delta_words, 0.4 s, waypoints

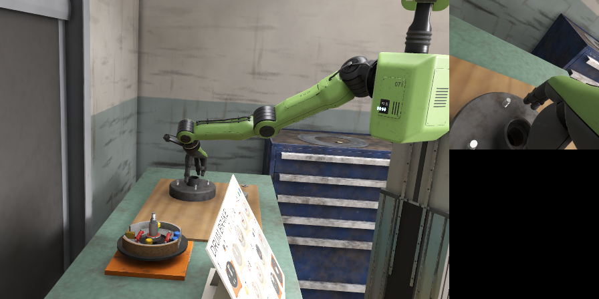R -91 478 1591, -1 100 0, 41 0 91, 96, tips 15 -12 123, 24 106 124, 6 106 126, -10 40 67. Base. Camera 1380, 1 22 97, 100 -6 0

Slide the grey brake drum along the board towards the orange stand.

R left 2 down 4 ccw 3 close 28t500517501i500480501m500480499r500500500 B500500500
